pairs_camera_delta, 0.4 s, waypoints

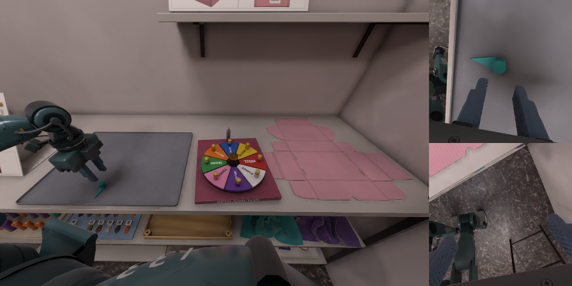R 471 113 249, 0 77 64, 96 18 -21, 110. L -380 97 465, 0 76 65, 5 -65 76, 32. Base. Head 16 40. Camera 1298, 0 -77 -64

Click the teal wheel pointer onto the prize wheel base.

R: position x=+0 y=+0 z=+0 | L: position x=-12 y=+11 z=+5 rotation rx=-0.1 ry=-0.2 rz=+0.1 | base forward=+0 left=+0 turn_left=+0.0
